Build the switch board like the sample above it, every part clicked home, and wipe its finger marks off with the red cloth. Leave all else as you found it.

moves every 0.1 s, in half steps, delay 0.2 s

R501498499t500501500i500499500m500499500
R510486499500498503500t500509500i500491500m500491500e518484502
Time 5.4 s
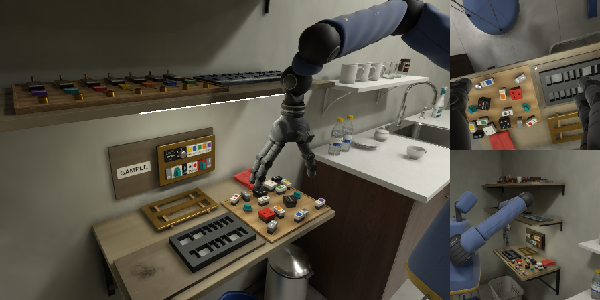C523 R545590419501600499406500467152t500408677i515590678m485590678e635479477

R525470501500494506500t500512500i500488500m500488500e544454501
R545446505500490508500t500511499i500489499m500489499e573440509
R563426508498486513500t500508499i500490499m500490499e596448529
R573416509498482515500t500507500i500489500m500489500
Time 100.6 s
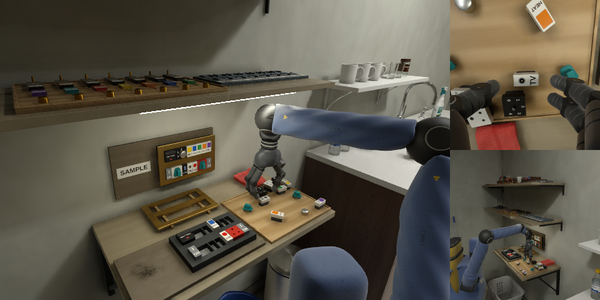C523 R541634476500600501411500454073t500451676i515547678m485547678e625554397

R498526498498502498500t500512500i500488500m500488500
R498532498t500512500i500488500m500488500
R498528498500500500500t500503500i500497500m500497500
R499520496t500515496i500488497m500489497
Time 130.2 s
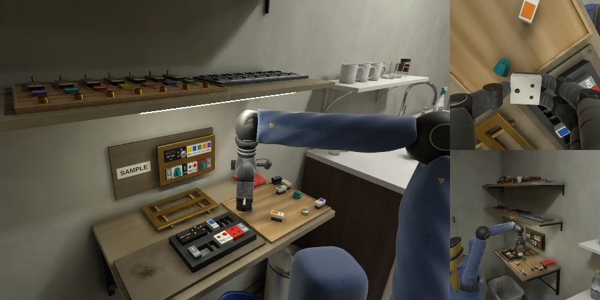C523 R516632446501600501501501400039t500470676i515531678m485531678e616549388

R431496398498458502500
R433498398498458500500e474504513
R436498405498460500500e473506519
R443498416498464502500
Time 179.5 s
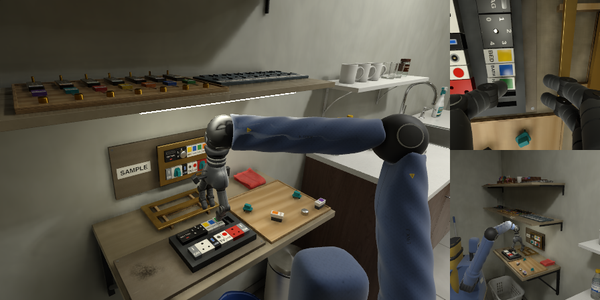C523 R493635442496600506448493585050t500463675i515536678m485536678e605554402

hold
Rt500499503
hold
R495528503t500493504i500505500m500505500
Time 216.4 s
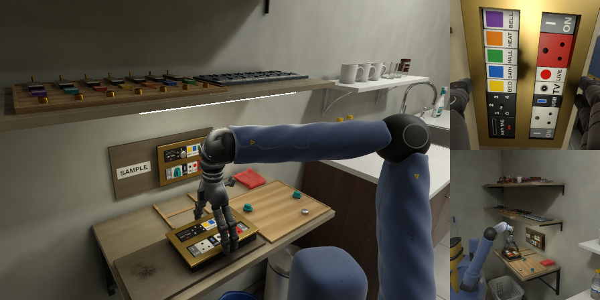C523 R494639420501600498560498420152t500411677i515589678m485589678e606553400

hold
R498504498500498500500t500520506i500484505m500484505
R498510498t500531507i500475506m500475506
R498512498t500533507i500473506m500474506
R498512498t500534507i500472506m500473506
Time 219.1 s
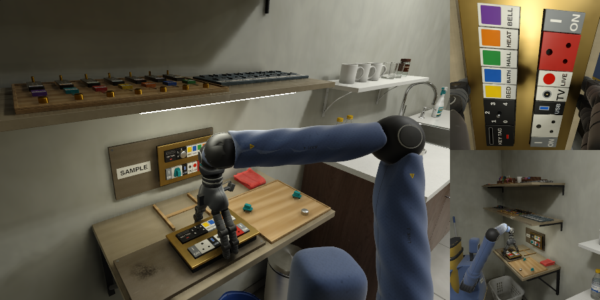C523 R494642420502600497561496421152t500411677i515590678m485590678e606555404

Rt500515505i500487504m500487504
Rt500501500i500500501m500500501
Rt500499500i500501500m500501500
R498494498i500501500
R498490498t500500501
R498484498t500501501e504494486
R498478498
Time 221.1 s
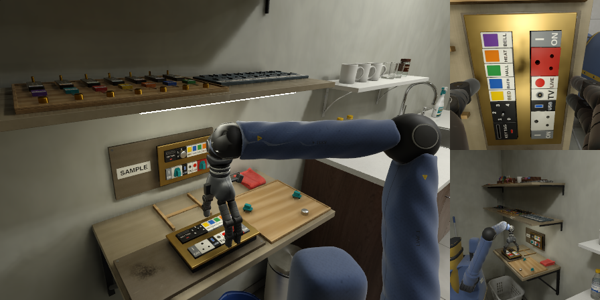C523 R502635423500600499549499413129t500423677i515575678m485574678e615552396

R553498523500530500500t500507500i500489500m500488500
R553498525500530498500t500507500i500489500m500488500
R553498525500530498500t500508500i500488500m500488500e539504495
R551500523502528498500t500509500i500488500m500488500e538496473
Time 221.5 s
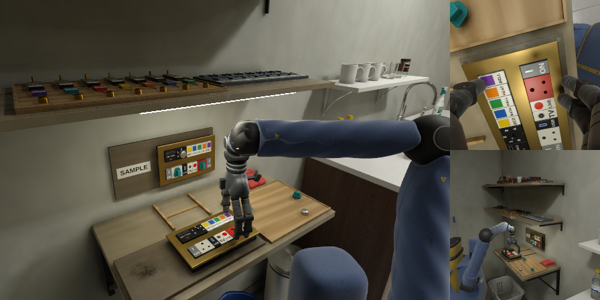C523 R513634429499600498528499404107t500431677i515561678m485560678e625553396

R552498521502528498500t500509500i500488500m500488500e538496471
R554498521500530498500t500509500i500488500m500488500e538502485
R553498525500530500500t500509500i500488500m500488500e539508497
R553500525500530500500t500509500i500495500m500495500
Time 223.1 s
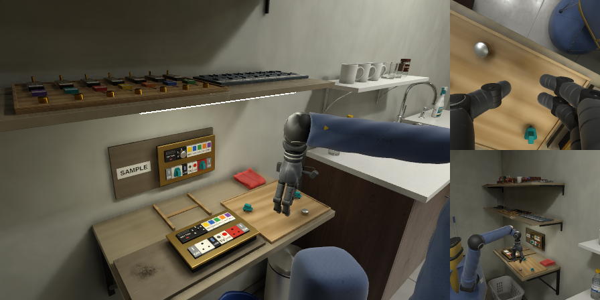C523 R560635452499600499444499417046t500465676i515534678m485534678e653557385

R551504523500528498500e521506491
R549506523502528498500e526512502
R546510520502526498500e527516506
R534510515500520498500e521512507
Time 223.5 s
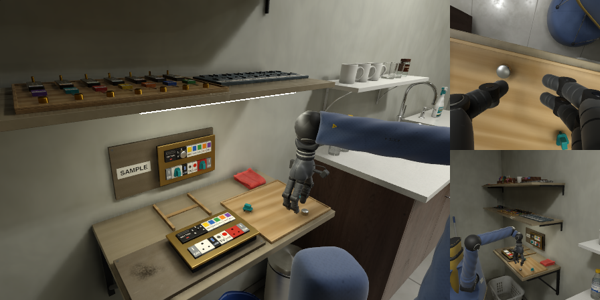C523 R572635457500600499427499432049t500463677i515535678m485535678e657558382

R523508509500514500500e515508506
R511504506500508500500e510506503
Re506504503
hold
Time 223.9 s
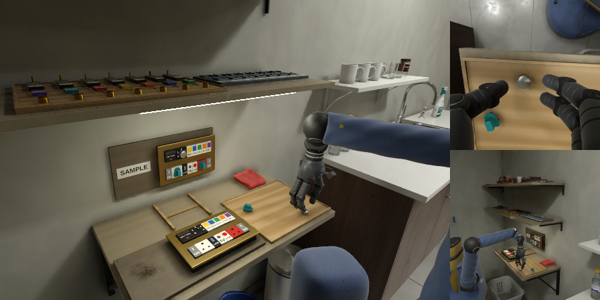C523 R579638460499600500418499442049t500463677i515535678m485535678e661559383

hold
hold
R498510498t500509500i500492500m500491500
R496524499502500498500t500512500i500488500m500488500
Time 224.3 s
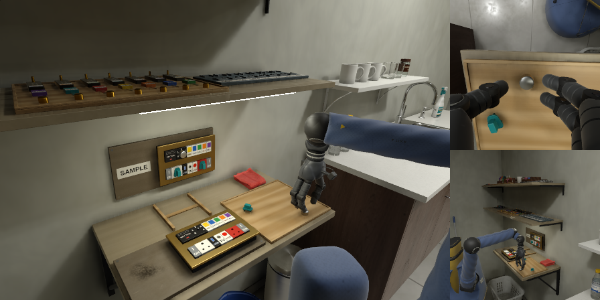C523 R579638461500600500418499443049t500463677i515535678m485535678e661559383

R496530501t500512500i500488500m500487500
R496526499t500512500i500488500m500488500
R498518498t500503499i500498499m500498499
R498510498t500506498i500496499m500495498
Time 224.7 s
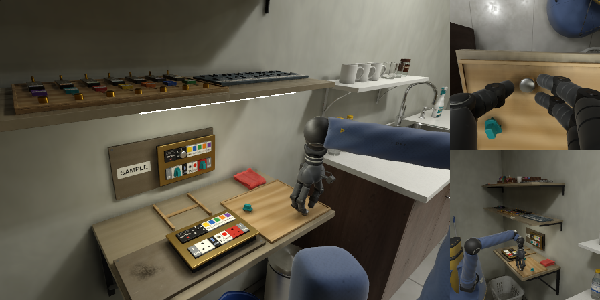C523 R579643461500600500418501443026t500475677i515524678m485523678e663562386

R498504498t500502500i500499500m500498500
Rt500504500i500496500m500496500
Rt500507498i500494499m500494499
Rt500508497i500494498m500494498
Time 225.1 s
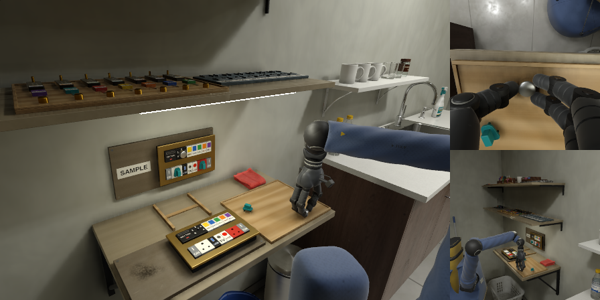C523 R579645461500600500418500443018t500479676i515521678m485519678e664562387

Rm500494498
hold
hold
R489490494
R475478489
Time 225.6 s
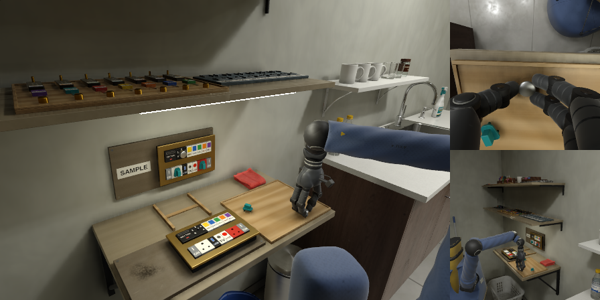C523 R579645461500600500418500443016t500480676i515519677m485519678e664562387

R453460477e463478489
R434450469e449472487
R412454462e442472494
R400468460e443478506
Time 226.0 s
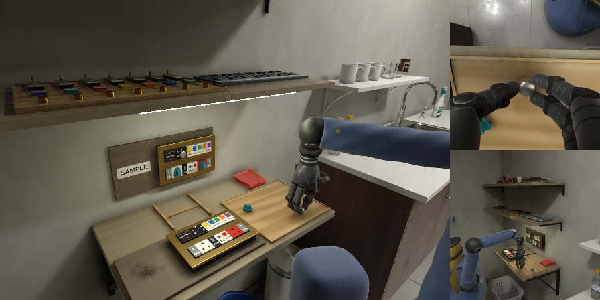C523 R570638457500600501418501443016t500480676i515519678m485518678e657558385

R397482458e445486517
R395490456e448492523
R393494455e448494525
R391494455e442492526
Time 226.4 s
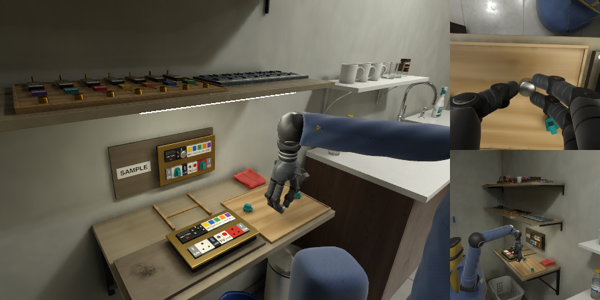C523 R548634449501600501418501443016t500480676i515519678m485518678e643554386

R391494455e440494526
R393494455e438496524
R393494455e434498523
R391494455e431498521
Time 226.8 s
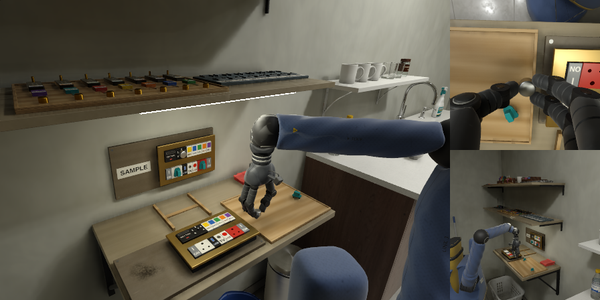C523 R525633439501600501418502443016t500480676i515519678m485518678e628551390

R391494455e427498518
R395496456e425498516
R401494458e426500512
R408494461e430502509
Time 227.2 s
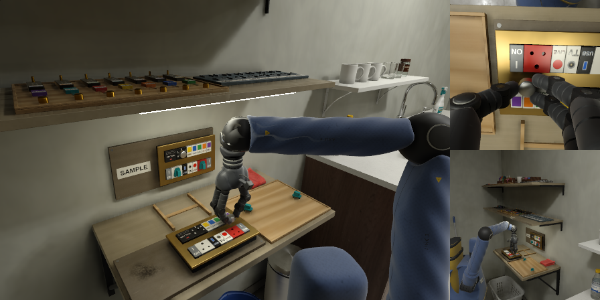C523 R503632430501600501418501443016t500480676i515519678m485518678e611550392

R424496467e443504506
R441498476
R460498482
R475500489
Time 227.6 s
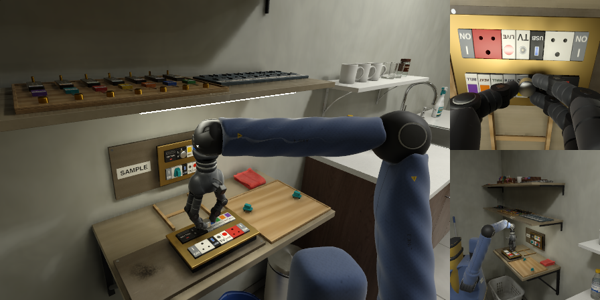C523 R486632423501600501418501443016t500480676i515519678m485518678e597550392

R487500494
hold
hold
hold
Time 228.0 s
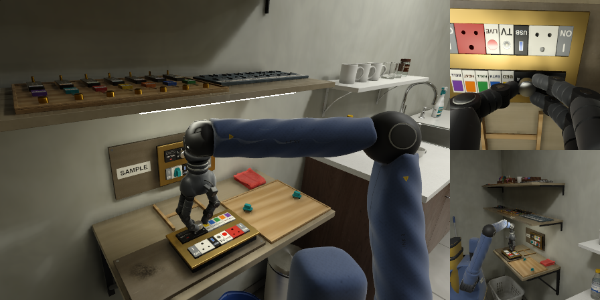C523 R483632422501600500418501443016t500480676i515519678m485518678e595550393

R496498497
R496498499
hold
R498500500
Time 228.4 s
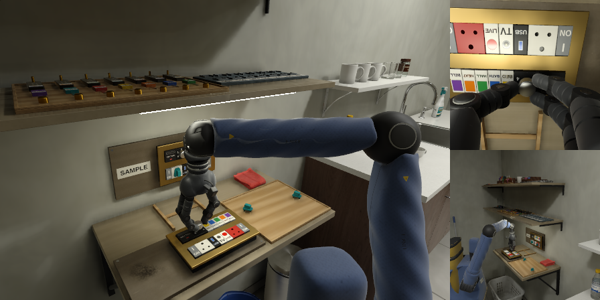C523 R483632422500600500418501442016t500480676i515519678m485518678e595550393

hold
R498504498
R498504498
R498506498
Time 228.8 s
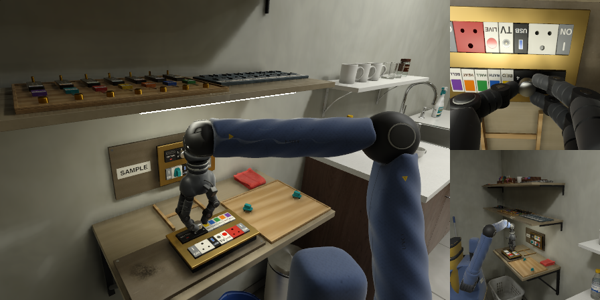C523 R483633422500600500418501443016t500480676i515519678m485518678e595551394

R498506498
R498506498
hold
hold
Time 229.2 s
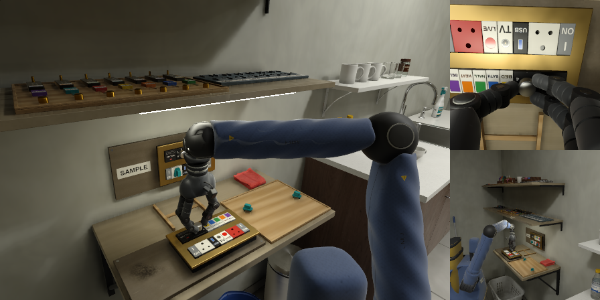C523 R483634422500600500418501442016t500480676i515519678m485518678e595551395

hold
R498496498
R498494498
R498492498
R500494498
hold
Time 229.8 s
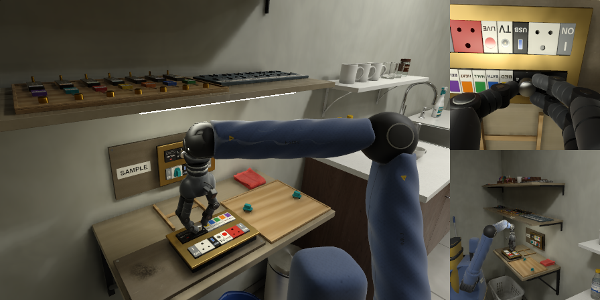C523 R483634422500600500418501443016t500480676i515519678m485518678e595551394

hold
R498502498
R498504498
R498506498
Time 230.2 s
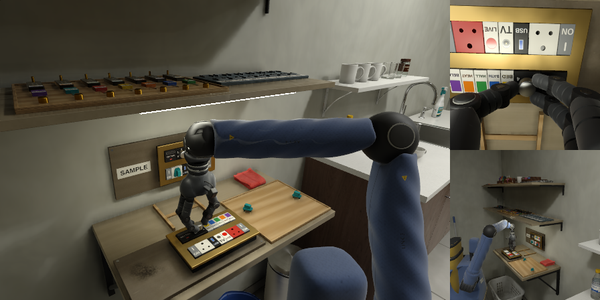C523 R483633422500600500418501443016t500480676i515519678m485518678e595551395

R498506498
R498504498
hold
hold
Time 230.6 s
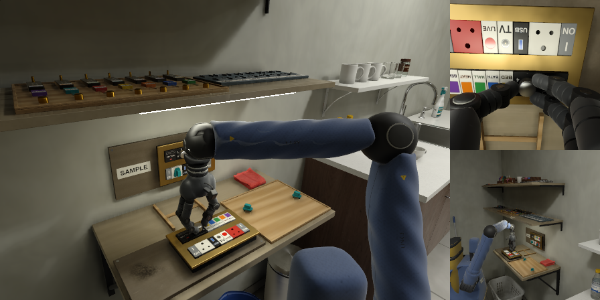C523 R483635422500600500418501442016t500480676i515519678m485518678e595552396

Rt500505498i500496499m500496499
Rt500502500i500499500m500499500
Rt500499500i500501500m500501500
Rt500498500i500502500m500502500
Rt500497500i500503500m500503500
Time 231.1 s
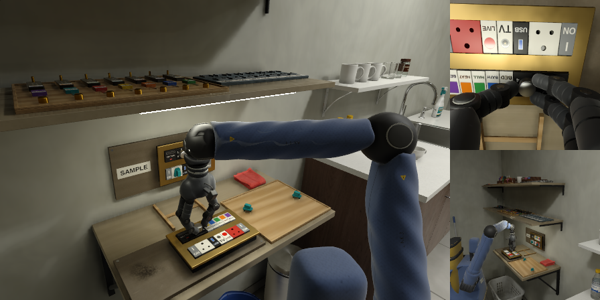C523 R483635422500600500418501442019t500479677i515520678m485520678e595552396

Ri500503500m500503500
Rt500498500
Ri500501500m500502500
Rt500499500
Rt500499500
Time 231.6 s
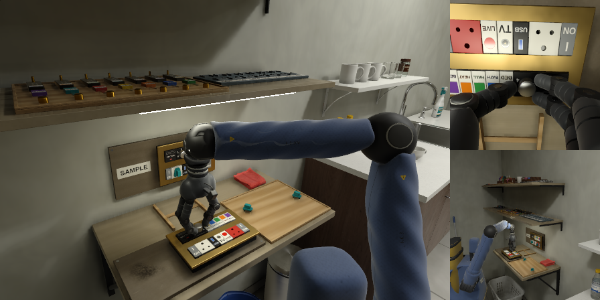C523 R483635422500600500418501442025t500476676i515523678m485523678e595552396

R498496498t500499500m500501500
R498482498i500501500
R498468498500500502500
R497464495497500506500
R493470495495500507500
R484482488493500507500
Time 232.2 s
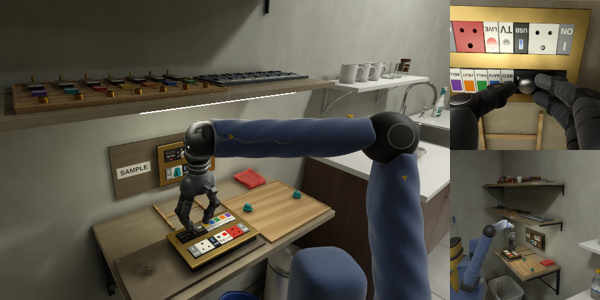C523 R483631422499600500418499443026t500475676i515524678m485524678e596551394

R474494480495500507500e503510523
R474502480497500506500
R480504485497500504500
R489502492
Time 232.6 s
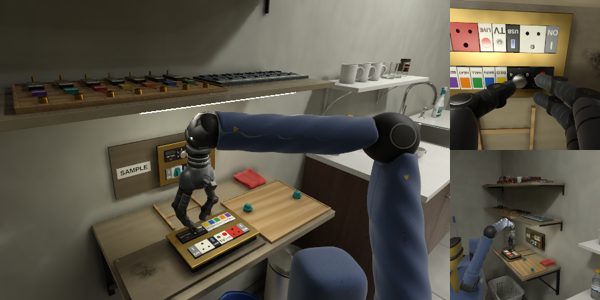C523 R479628420494600496418493443027t500475676i515524678m485524678e597552398

R495500495
hold
hold
R498502500
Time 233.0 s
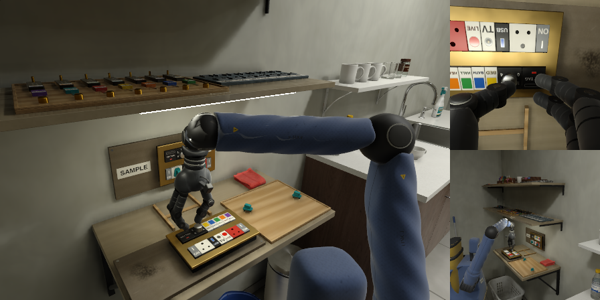C523 R477629418493600495418491443027t500475676i515524678m485524678e597553399

R498506500
R498510500
R498512498
R498512498
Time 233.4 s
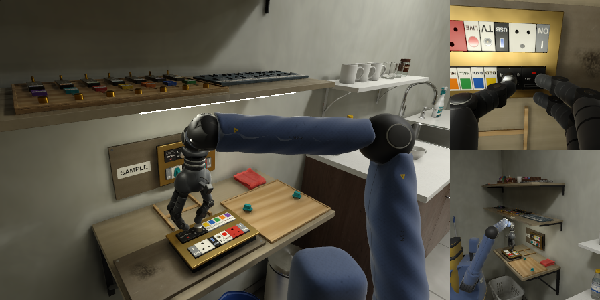C523 R477630419493600495418491443027t500475676i515524678m485524678e597554400

R499516496
R499522496t500498501
R497528495
R497532495t500496503
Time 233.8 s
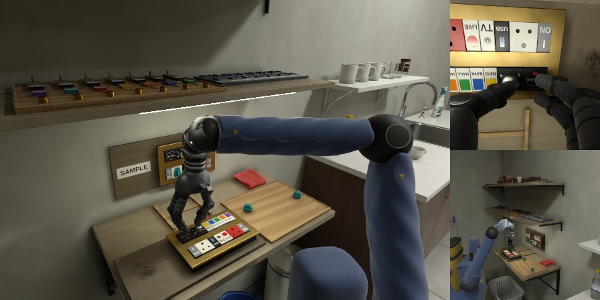C523 R477631419493600496418492443025t500477675i515524678m485524678e597554401

R497536496
R495536495t500494504
Rt500493505
Rt500492506
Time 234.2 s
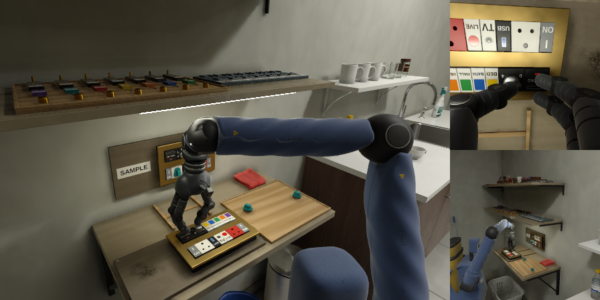C523 R478632419494600497418493443023t500479673i515524678m485524678e596554400

Rt500491506
R495532495t500484506i500505500m500506500
R496516497496498501500t500475506i500511500m500511500
R500500500498500500500t500473505
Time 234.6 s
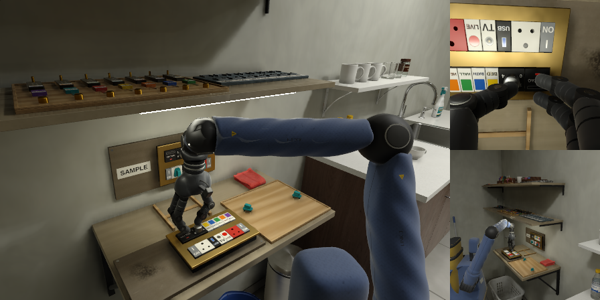C523 R478632419495600497418494443023t500478674i515524678m485524678e595553399

R508494503498504500500t500471505m500507500
R517496508500508502500t500475502
R532496514499514504500t500500499e540502518
R546498520500524502500t500512498
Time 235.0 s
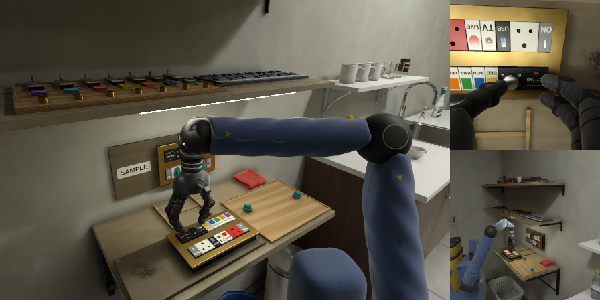C523 R478631420497600497417496444060t500452680i515535678m485535678e595553398

R562502533500536500500t500514498e560508522
R574506546500544500500e568502503
R581506555500550500500e571502499
R583504560500554500500e563508509
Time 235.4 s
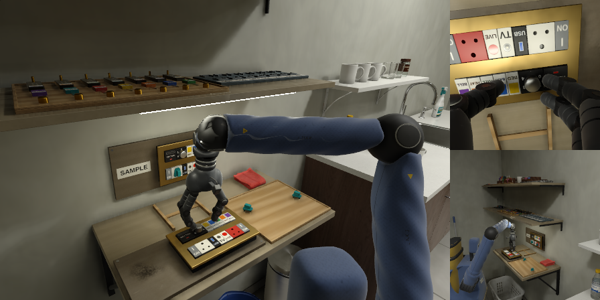C523 R489631426495600498407494463052t500461677i515535678m485536678e608554401

R580504563500554498500e557506500
R580506565500554498500e552500487
R576504563500552498500e547504492
R572504562502550498500e540508501
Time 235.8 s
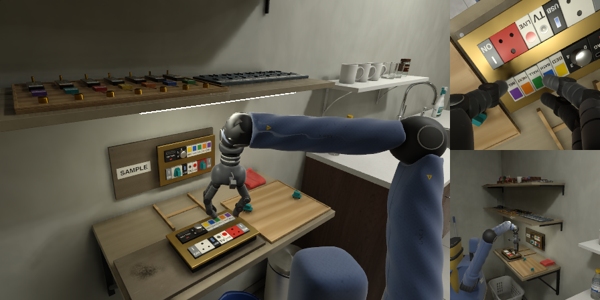C523 R507633440494600500400494501050t500463677i515535678m485536678e622555400

R554504562502544498500e521500491
R538502560500536498500e504494488
R521500551500528498500e492498499
R512502544502520498500e491502509
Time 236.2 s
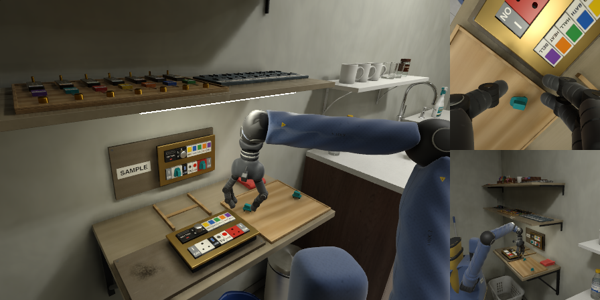C523 R522634454494600501407494536050t500463677i515535678m485536678e627555399

R508502529502514498500
R506500515502510500500
R503500505
hold
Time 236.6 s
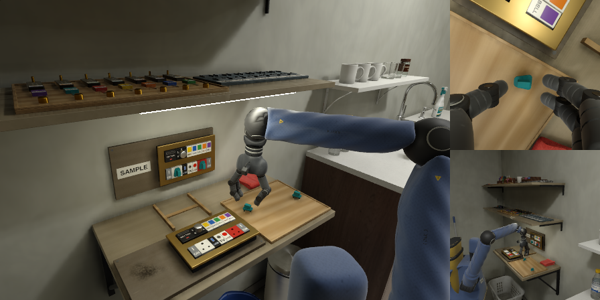C523 R525635463495600502413495549050t500463677i515535678m485536678e626556401

hold
R496498497
hold
hold
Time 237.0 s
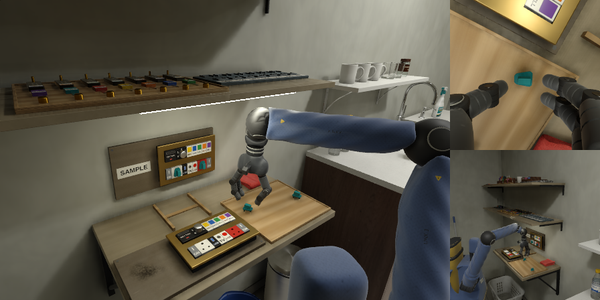C523 R525635463495600503413494550050t500463677i515535678m485536678e627556401

R500512498500498498500t500509500i500492500m500491500
R500526498500496498500t500513500i500488500m500488500
R500532498t500513500i500488500m500488500
R501528496t500512500i500488500m500487500
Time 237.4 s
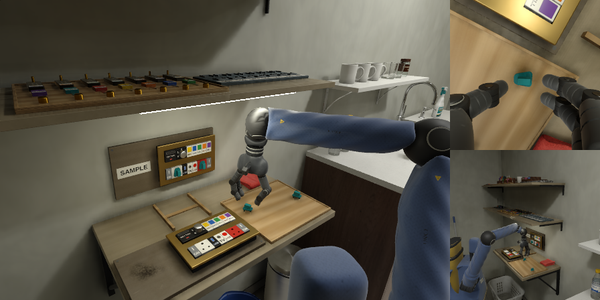C523 R525637463496600503413495549042t500467677i515532678m485532678e627557403

R499520496t500503499i500498500m500498499
R498512498t500506498i500496499m500495499
Rt500501500i500499500m500499500
Rt500504499i500497499m500496499
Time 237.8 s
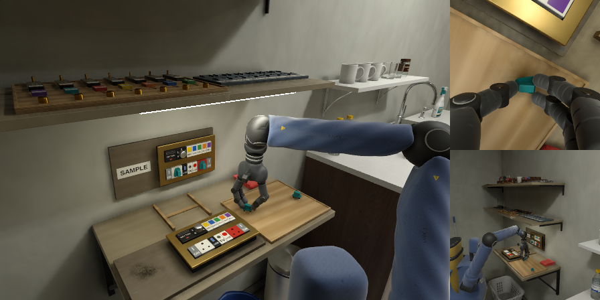C523 R525642463496600503412495548019t500479676i515521678m485521678e629559406

Rt500507499i500495499m500494499
Rt500508497i500494498m500493498
hold
R498502498
hold
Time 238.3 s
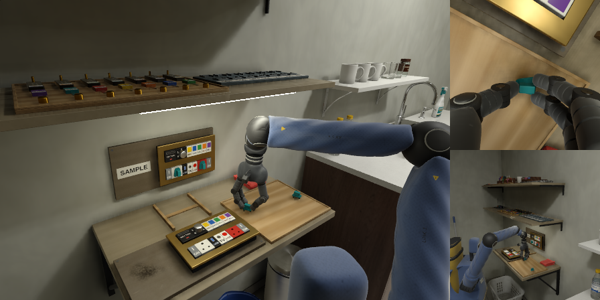C523 R525642463496600503412495548017t500481676i515521678m485520678e629559406

R498500498500498500500
R495494491500490500500e495494491
R490484485500480500500
R480468471500464500500
R473458458500450500500
